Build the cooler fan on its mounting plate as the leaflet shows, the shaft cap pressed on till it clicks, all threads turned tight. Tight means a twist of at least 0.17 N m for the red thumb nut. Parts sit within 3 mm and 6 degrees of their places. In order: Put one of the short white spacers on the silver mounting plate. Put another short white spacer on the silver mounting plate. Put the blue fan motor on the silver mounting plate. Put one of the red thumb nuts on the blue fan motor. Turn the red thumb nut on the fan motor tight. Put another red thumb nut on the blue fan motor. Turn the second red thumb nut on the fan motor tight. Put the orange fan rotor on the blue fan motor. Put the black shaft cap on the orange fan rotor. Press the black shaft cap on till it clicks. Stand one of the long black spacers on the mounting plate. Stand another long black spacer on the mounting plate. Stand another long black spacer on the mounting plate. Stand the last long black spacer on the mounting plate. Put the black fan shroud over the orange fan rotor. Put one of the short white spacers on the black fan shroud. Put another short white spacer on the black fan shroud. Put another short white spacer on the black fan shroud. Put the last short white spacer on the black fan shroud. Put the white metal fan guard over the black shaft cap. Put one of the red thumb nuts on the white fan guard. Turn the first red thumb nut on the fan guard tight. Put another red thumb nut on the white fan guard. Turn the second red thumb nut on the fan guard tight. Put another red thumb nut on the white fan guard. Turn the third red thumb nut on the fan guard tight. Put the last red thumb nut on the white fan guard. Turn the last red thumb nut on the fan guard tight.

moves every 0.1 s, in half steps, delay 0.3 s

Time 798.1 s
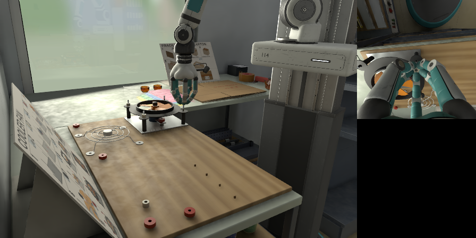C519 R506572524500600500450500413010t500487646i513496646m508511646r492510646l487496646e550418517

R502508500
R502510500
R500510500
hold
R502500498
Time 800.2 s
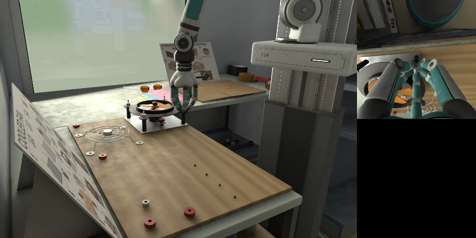C519 R506580524500600500450500413013t500485647i514495647m509512647r491511647l485495647e544422518

R500498500i505498500r497505500l495499500
Rl497499500
hold
hold
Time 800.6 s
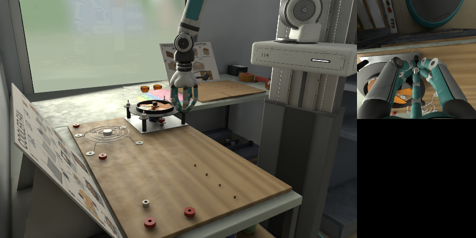C519 R506580524500600500450500413019t500482646i516495646m510514646r490513646l483494646e544423518

R502488500
R502474498
R500456488
R497446471
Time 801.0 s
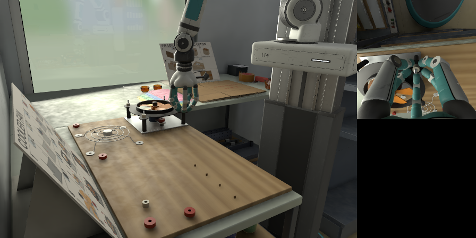C519 R506579524500600500450500413026t500479646i520494646m512517646r488517646l480493646e545422518

R491454442500498500500
R486472413
R482490398500496500500
R480502396
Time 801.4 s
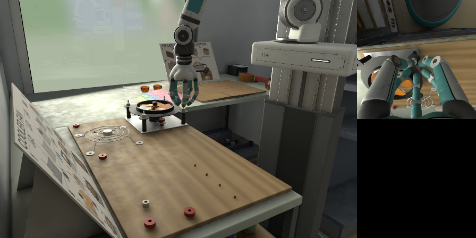C519 R505570519500600500450500413026t500479646i520493646m512517646r488517646l480493646e552416514

R482508396498498500500
R482508396498498500500
R482508396498496500500
R482508398
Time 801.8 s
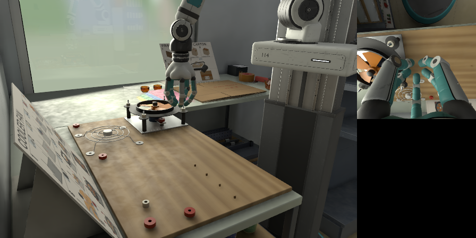C519 R501569498500600501452501412026t500479646i520493646m512517646r488517646l480493646e550417502

R482506398498498500500
R482506398498498500500
R482506396498496500500
R482506396500496502500
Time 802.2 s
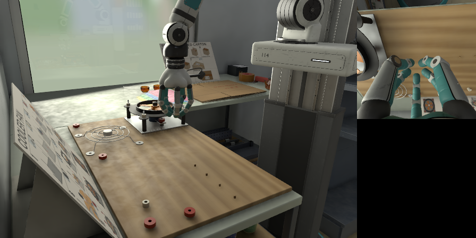C519 R497571475500600501454501411026t500479646i520493646m512517646r488517646l480493646e548422490

R482508398
R482508398498498500500
R480506398498496500500
R482506398
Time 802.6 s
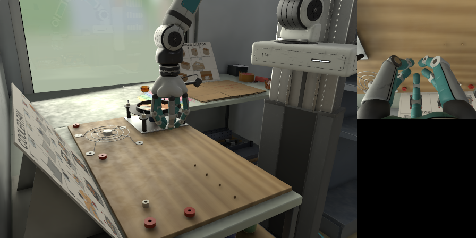C519 R494572455500600501456501410026t500479646i520493646m512517646r488517646l480493646e546426481

R482506398498496502500
R482508398
R480508398498498500500
R480508398498498500500
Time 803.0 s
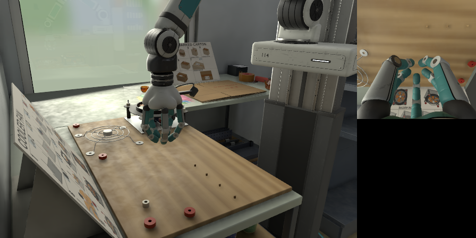C519 R489574430500600501458501409026t500479646i520493646m512517646r488517646l480493646e545436467

R482506398498496500500
R483508404
R486512421500498502500
R489516442500498502500
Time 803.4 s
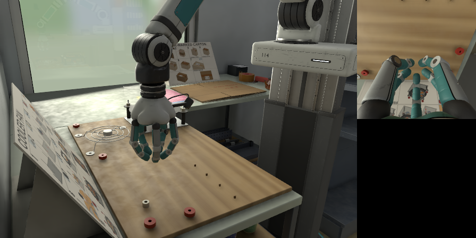C519 R485576407500600500460500409026t500479646i520493646m512517646r488517646l480493646e544449457

R493516468
R497514491
R500508502
R501504504
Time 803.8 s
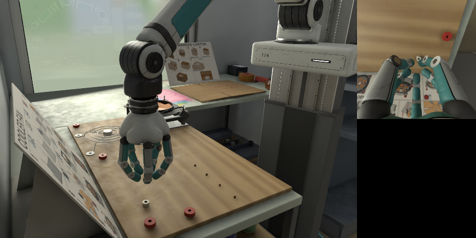C519 R483579391500600501461501408026t500479646i520493646m512517646r488517646l480493646e543460451

hold
hold
hold
hold
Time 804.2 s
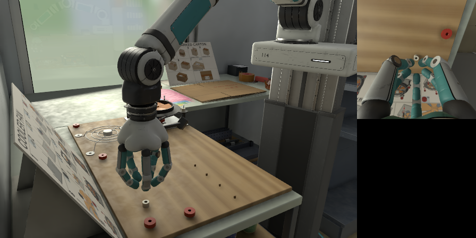C519 R483581391500600500461500408026t500479646i520493646m512517646r488517646l480493646e543461450

hold
R499496506
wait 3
R502508502
R502520502
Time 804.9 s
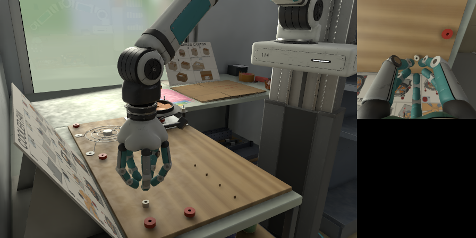C519 R482581391500600500461500408026t500479646i520493646m512517646r488517646l480493646e543461451

R501538504
R499548504
R501546504
R500532502
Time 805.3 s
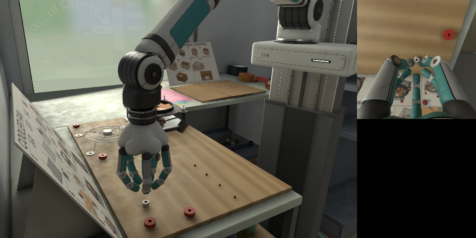C519 R482584391500600500461500408026t500479646i520493646m512517646r488517646l480493646e543462450

R502522502
R501516504
R500508502
hold
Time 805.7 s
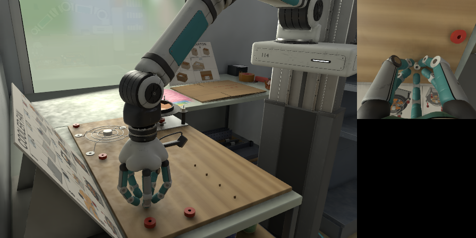C519 R483594392500600500461500408026t500479646i520493646m512517646r488517646l480493646e541470449

hold
Rt500501500i499500500m500499500r501499500l501500500
Rt500505500i496501500m498497500r502496500l504501500
hold
Rt500505500i496502500m498497500r503496500l504502500
Rt500505500i496502500m498497500r503496500l504502500
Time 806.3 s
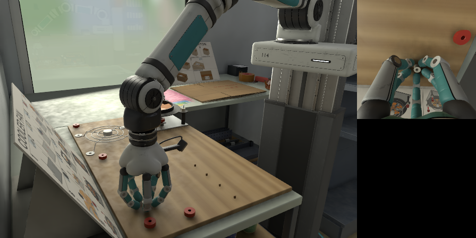C519 R482595392500600500461500408025t500479646i519493646m512517646r488517646l480493646e541471449

Rt500505500i496502500m498497500r503496500l504502500
Rt500505500i496501500m498496500r503496500l505501500
Rt500499500i500499500m501500500r501500500l505501500
Rt500499499r500500499l503501500
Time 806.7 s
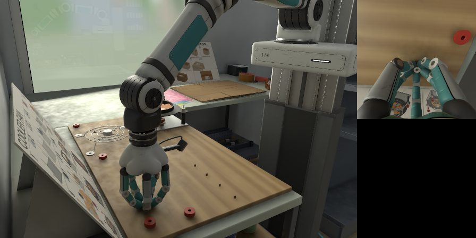C519 R482595392500600500461500408015t500485647i515495646m510514646r491513647l484495647e541471449

Rt500505497i494502497m496495497r504495496l504502497
Rt500509496i489504494m493491495r507490494l508503494
Rr506491495
Ri490503495
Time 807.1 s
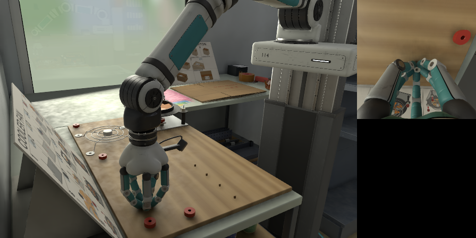C519 R482595392500600500461500408014t500486647i515495647m510513647r492512647l488496647e541471449

Rm495492495
hold
hold
R500492510
